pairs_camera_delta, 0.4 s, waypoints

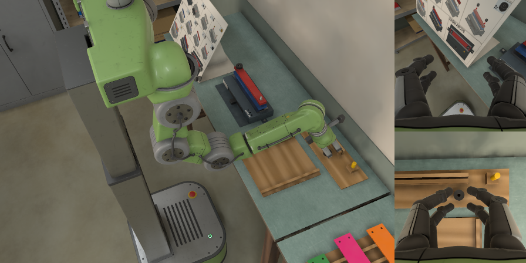R 469 51 1295, 50 40 77, 36 71 -61, 25, tips 18 -21 147, 18 21 147, -18 21 147, -18 -21 146. L -44 -256 1542, 30 -22 93, 94 21 -26, 101, tips 18 59 146, 18 -58 147, -18 -58 146, -18 59 147. Base. Camera 1999, -8 -62 -78

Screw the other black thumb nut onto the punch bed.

R: position x=+7 y=+7 z=+18 rotation rx=-6.0 ry=-11.8 rz=+10.0 grip=-17 thumb thumb_x=+0 thumb_y=+5 thumb_z=-2 index index_x=+0 index_y=-8 index_z=-3 middle middle_x=+0 middle_y=-7 middle_z=-2 ring ring_x=+0 ring_y=+7 ring_z=-2 | L: position x=+1 y=+0 z=+0 grip=+1 thumb thumb_x=+0 thumb_y=+0 thumb_z=+0 index index_x=+0 index_y=+0 index_z=+0 ring ring_x=+0 ring_y=+0 ring_z=+0 | base forward=+0 left=+0 turn_left=+0.0
